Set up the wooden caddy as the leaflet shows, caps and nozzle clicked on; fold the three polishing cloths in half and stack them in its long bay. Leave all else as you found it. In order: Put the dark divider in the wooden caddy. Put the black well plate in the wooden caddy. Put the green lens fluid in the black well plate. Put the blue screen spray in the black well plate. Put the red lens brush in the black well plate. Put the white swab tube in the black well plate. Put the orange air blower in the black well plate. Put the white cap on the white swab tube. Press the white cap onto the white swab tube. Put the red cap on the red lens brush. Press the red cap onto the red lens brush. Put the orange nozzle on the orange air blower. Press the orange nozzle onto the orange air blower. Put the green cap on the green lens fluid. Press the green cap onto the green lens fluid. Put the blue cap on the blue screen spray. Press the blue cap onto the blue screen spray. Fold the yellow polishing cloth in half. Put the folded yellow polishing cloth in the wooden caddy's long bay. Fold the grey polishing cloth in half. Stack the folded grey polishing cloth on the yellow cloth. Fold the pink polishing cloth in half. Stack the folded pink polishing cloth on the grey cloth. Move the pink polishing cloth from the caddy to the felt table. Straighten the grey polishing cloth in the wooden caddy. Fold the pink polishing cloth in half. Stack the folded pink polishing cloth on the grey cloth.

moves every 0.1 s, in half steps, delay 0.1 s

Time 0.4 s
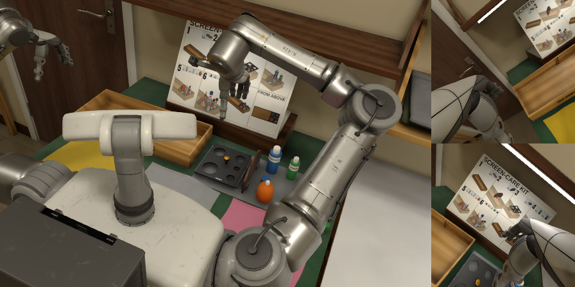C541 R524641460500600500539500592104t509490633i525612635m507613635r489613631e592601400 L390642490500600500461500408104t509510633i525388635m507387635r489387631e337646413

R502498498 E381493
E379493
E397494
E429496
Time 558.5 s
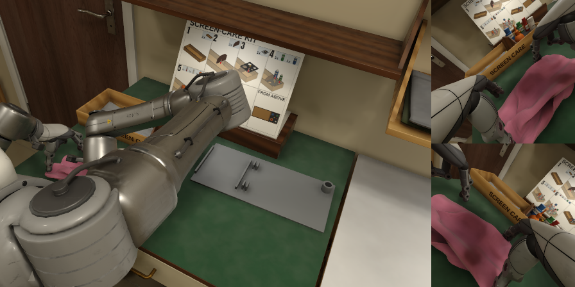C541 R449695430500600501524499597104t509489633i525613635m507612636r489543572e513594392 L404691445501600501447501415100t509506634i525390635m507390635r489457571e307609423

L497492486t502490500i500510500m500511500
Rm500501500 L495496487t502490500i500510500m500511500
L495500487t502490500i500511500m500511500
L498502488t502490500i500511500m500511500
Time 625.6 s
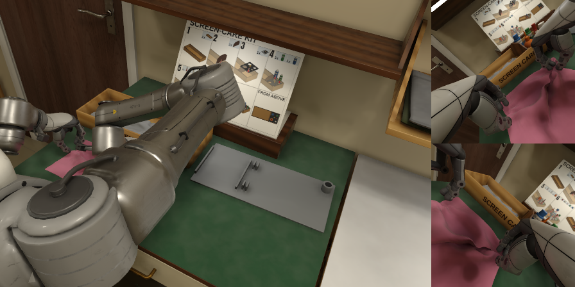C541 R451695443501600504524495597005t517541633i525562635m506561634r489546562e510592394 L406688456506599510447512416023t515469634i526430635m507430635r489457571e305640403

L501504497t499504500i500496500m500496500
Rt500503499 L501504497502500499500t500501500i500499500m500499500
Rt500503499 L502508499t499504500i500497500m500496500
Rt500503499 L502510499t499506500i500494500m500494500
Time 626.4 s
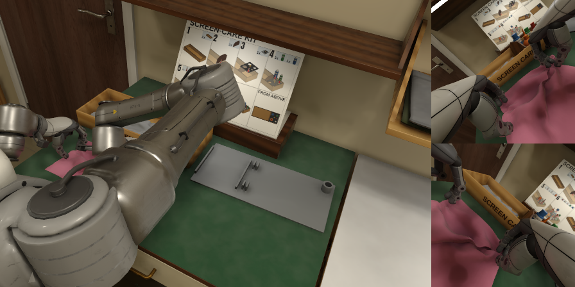C541 R451695443501600504524495597004t517541633i526561634m506561634r489546562e510592394 L406692456508599512448514416049t513482634i526416635m507416635r489457571e305643400

Rt500503499 L501506497
L502504499
hold
hold
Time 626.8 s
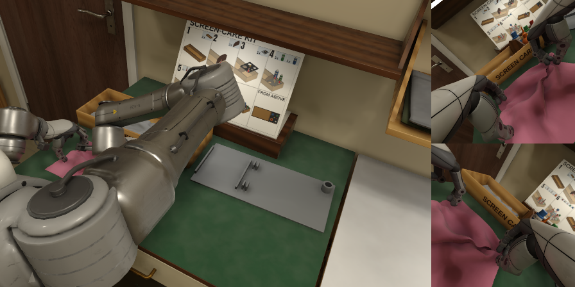C541 R451695443501600504524495597004t517541633i526561634m506561634r489546562e510592394 L406694456508599512448514416055t513485634i526413635m507413635r489457571e305644400

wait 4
L502500499t500501499
hold
hold
hold
R501500497t500503500 L499500498502500499500
R501500496t499500500i500501500m500501500r500499503 L499500498504500499500t500499501
Rt499493501i500506501m500506501r500499506 L499500496
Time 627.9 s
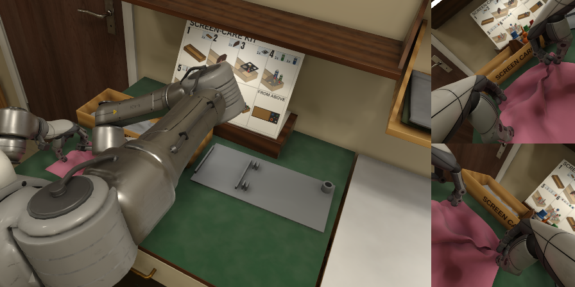C541 R451695443501600504524495597004t517541633i526561634m506561634r489546562e510592394 L406694456508599512448515416056t513486633i526413635m507413635r489457571e305644399

R500500494t499494501i500504501m500504501r500499506 L500502494
R500500494t498490502i500506501m500507501r500499506 L499502492
R500500494i500503501r500498504 L498502488
R502500493t498488501i500506500m501508500r500499503 L497502486
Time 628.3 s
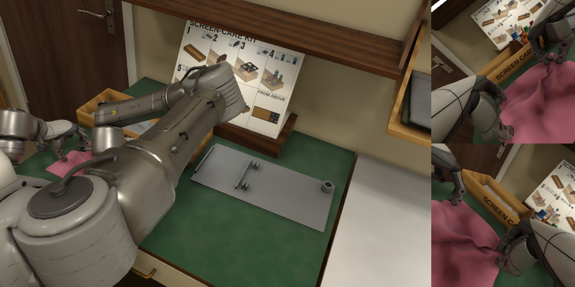C541 R451695443501600505524495597013t517538633i526567635m506567635r489544569e510591394 L406694455508599513448515416054t513483634i526413635m507413635r489457571e305644398

R501502491t498490501i500501500m501504500 L499502485
Rt498487501i500504500m501505500 L500502487t499504500
R500502494t498489501i500502500m500501500 L498502488t499505500
R499500492502500499500t497485501i500505500m499504500 L497502486
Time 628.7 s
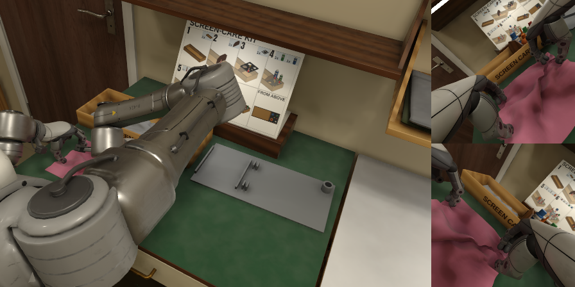C541 R451695442501600505524495597025t515531633i526571635m507573635r489544571e510591394 L406694453508599513448516416052t513482634i526413635m507413635r489457571e304645397

R499500492504500499500t498488501i500502500m499501500 L497502486t499506500
R499500492504500499500t498486500i500505500m500504500 L497502486t499506500
R499502492504500499500t498490500i500503500m500502500 L497502486t499506500
R499502492504500499500t498488500i500506500m500505500 L499502485t499506500
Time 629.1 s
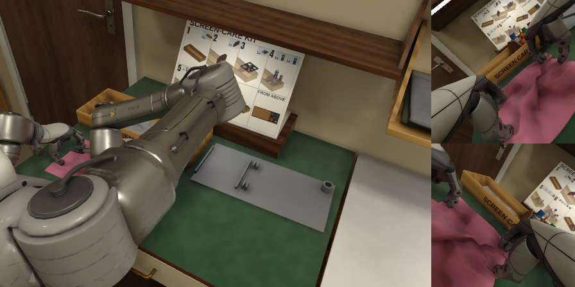C541 R451695441502600506524493597039t514520634i526576635m507576635r489544571e510592394 L405694451508599513448516416054t513483634i526413635m507413635r489457571e303645396

R499500492504500501500i500503500 L500502487t499506500
R499500490506500500500t498489500i500506500m500506500 L498502488t499506500
Rt499492500i500503500m500503500 L497502486
R499500492504500499500t498490500i500506500m500505500 L497502486
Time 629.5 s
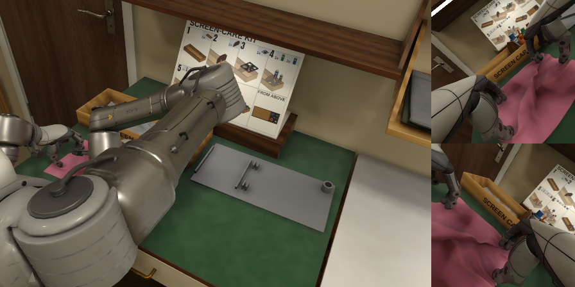C541 R451694440502600510524490597051t513515634i526582635m507582635r489544571e510592394 L405694449508599513448516416055t513485634i526413635m507413635r489457571e302645395

R499500492506500498500t498490500i500505500m500505500 L497502486
R498500488 L497502486
R497502486506500498500 L497502486t499505501
R497502486t499495500m500501500 L497502486
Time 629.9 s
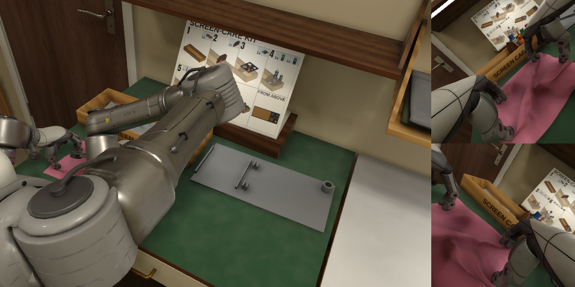C541 R451694439503599512524488596061t512510634i526587635m507587635r489544571e509592394 L404694447508599513448516416056t513485634i526413635m507413635r489457571e302645394

R498502488504500499500t499498500i500499500m500499500 L498502488
R499502490504500499500t500503500i500498500r500500498 L499504492
Rt500504500r500500497 L500504494
Rt500503500m500499500 Lt499505500
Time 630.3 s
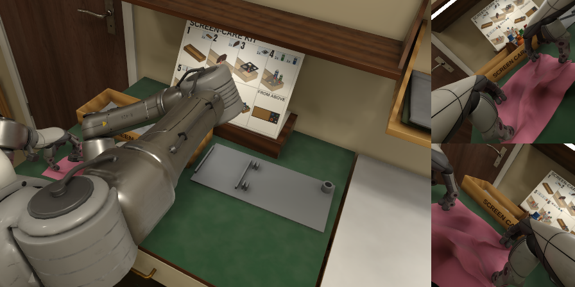C541 R450694438504599514524485596058t512512634i526586635m507586635r489544570e509593394 L404694446508599513448516416056t513485634i526413635m507413635r489457571e301646393

Rt500503500i500499500m500498500r500500498
R500500500t500502500i500499500 Lt499507500i500498500m500498500
R501494502501500502500i499500500m501500500r500500501 L502496499t499507499
R501486502499500503500t500501500i500502500m500502500r500500502 L502488499498500501500i500498500e500488517
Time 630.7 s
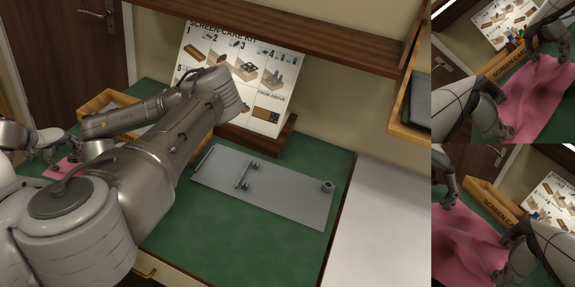C541 R450694438504599514523485596054t513514634i525585635m507585635r489544568e509593394 L404694446508599513448515416060t512488634i526412635m507412635r489457571e301645393

R500478500496500501500t499496500i500507500m500507500r500500503 L503478501496500501500t499508499i500496500m500497500e500482523
R499474496496500501500t500499500i500502500m500502500 L502472499496500501500t500501500i500497500
R494478489496500501500t499497500i500504500m500504500 L500478494497500503500t500501500i500495500m500494500
R491486482496500501500i500501500m500501500 L499486490497500503500t500498500i500497500m500497500
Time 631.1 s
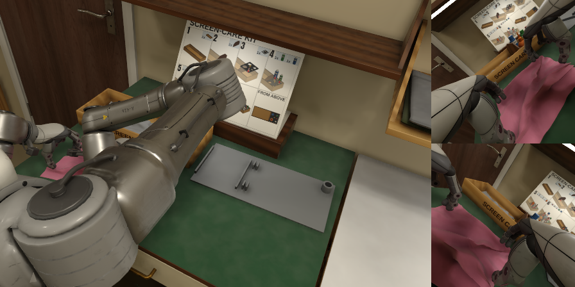C541 R449689437503599511524488596060t512512634i525589636m507589635r489544571e510589394 L404690446507599510447512416069t511493634i526408635m507408635r489457571e301642397

R488496477t499495500i500505500m500505500 L495496487t500502500i500495500m500495500
R486504478t500499500i500501500m500501500 L495504487498500501500t500500501i500499500m500499500
R489510481t499497500i500503500m500504500 L496510489t499504500i500496500m500496500
R493514487t499494500i500506500m500506500 L499514492t499504500i500496500m500496500
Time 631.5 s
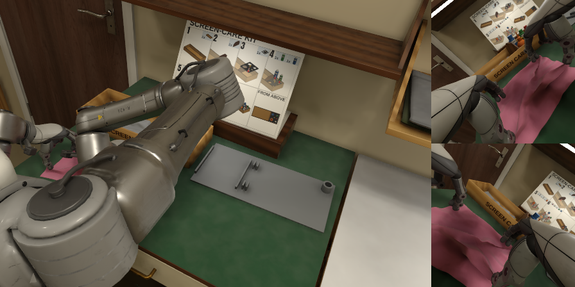C541 R447690433502599510524489597067t512509634i525592636m507593635r489544571e508590394 L402690444506599509447511416074t511494634i526404635m507404635r489457571e300642396

R497518492t499493500i500507500m500507500 L501516496
R501516496 L501516497
R501514497 L501514497
R501510497 L501510497
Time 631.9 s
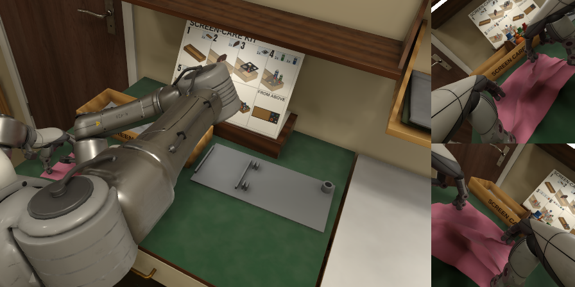C541 R446694432502599510524490597080t511503634i525599636m507599635r489544571e508593394 L403694443506599509447511416081t511498634i526401635m507401635r489457571e301644394

R501506496 L501506496
R499502492 L500502494
R497502484 L497502491
R495500480 L496502489
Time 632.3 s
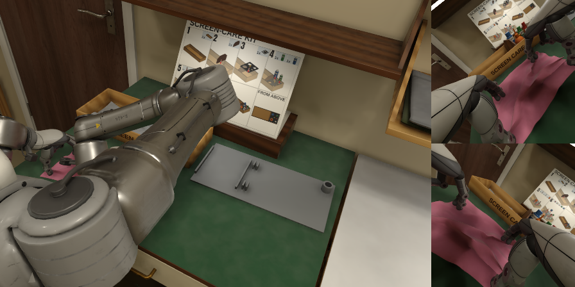C541 R446694432502599510524490597079t511504634i525599636m507599635r489544571e507593394 L402694443506599509447510416080t511497634i526401635m507401635r489457571e301644394

R494500477t499497500 L497502486
R491500475t499496500 L497502484
R491500474 L494502483t499504500
R493502473t499496499 L494502483
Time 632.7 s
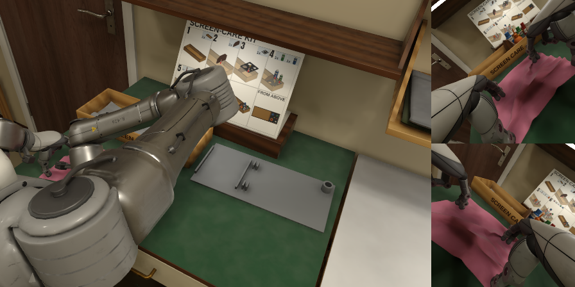C541 R444694427502599510524490597080t511503634i525599636m507599635r489544571e507594395 L401694440506599509447510416078t511495634i526401635m507401635r489457571e299644392

R493502473 L495502485t499505499
R493500475 L495502485t499505499
R494500477 L495502485t499506499
R494500477 L495502485
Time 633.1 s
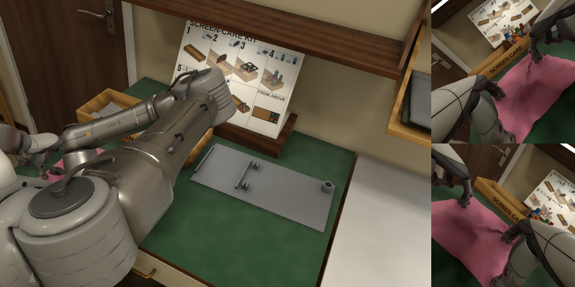C541 R443694422502599510523490597082t511502633i525599636m507599635r489544571e506595395 L400694438506599509447510416080t511497634i526401635m507401635r489457571e298644390

R495500479 L495502487
R495500480 L496502489
Lt499504500
R498500494t500499500
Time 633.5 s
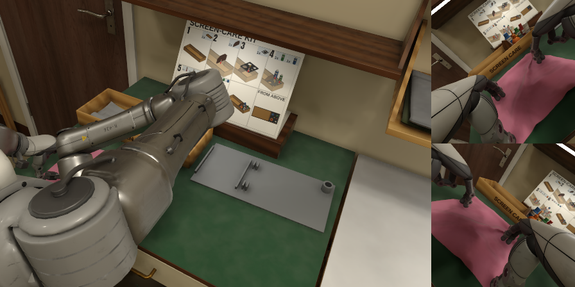C541 R442694419502599510524490597082t511501633i525599636m507599635r489544571e505596395 L400694436506599509447510416081t511498634i526401635m507401635r489457571e297644389

hold
Rt500499501 L499502496
hold
R502494499500500500500 L499496496
R502490499 L501490497500500500500e500490511
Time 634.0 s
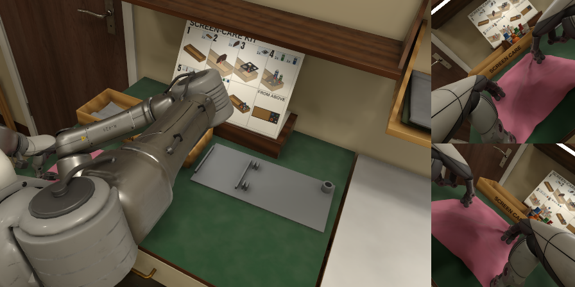C541 R441694419502600510523490597081t511502634i525599636m507599635r489544571e505596395 L400694436505599509447510416081t511498634i526401635m507401635r489457571e297644389

R503482501498500501500t500500499 L503482503t500501499
R505478507t500499499i500499500m500499500 L505478507498500501500t500499500i500501500m500501500
R510482516496500501500t500502500 L508480516497500503500t501495500
R513486525494500502500t500503500m500498500 L511484526495500504500t500494501i500503500m500503500
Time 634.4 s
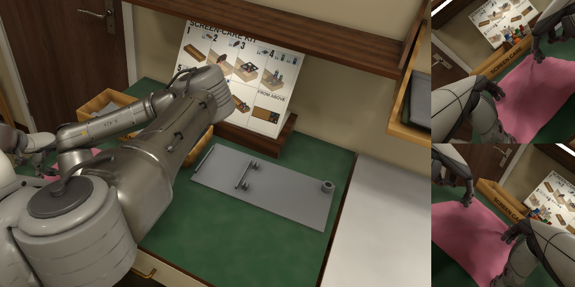C541 R442691420502600508523491597082t510501634i525599636m507599635r489544571e506592395 L400691437505600507447509416083t510500633i526401635m507401635r489457571e298642393

R516490533494500502500t500507501i500497500m500496500r500500498 L514490533495500504500t500498500i500501500m500501500
R517492536494500502500t500502500i500498500m500497500r500500501e519490493 L515492537495500504500t500497500i500504500m500504500
R516496534494500502500t501504500i500496500m500497500r500500501 L515494535495500504500t500499500i500501500m500501500
R515498531496500501500t500503500i500499500r500500501 L513498531496500501500t500495500i500503500m500503499r500499499
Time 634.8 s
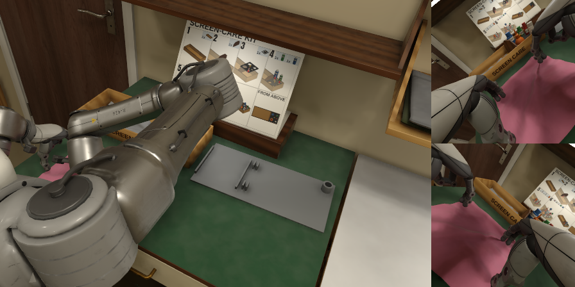C541 R445689427501600504524496597074t511505634i525596636m507596635r489544571e510589394 L403690445502600504447504415075t511495634i526404635m507404635r489457571e302640401

R513502525498500501500t500499500 L511504526498500501500t500499500m500501500r500500501
R509508518498500501500t500501500i500497500m500498500 L509508518498500501500t501496500i500503500m500503500r500500501
R506512511i500499500m500499500 L506510511t500497500r500500501
R505514507t500506500i500498500m500497500r500500498 L505512507t500494500i500503500m500503500r500500497
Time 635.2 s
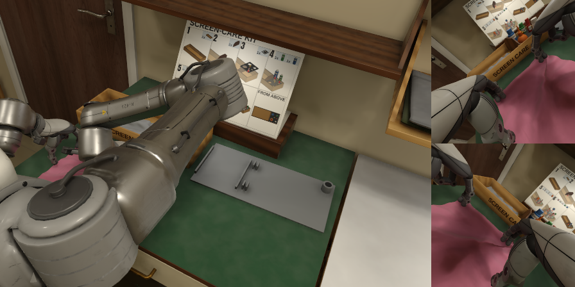C541 R447690432501600501524499597072t511507634i525595636m507594635r489544571e511589394 L404691450501600501447502415070t511493634i526406635m507406635r489457571e305640403

R503514503500500500500t500501500i500499500m500499500r500499500 L503514503t500499500i500501500m500501500r499500500
R502514499m500499500r500500501 L502514499r500500501
R501512497t500504500i500497500m500497500r500500499 L501512497
R501510497t500500499i500499500m499500500r500500501 L499510498
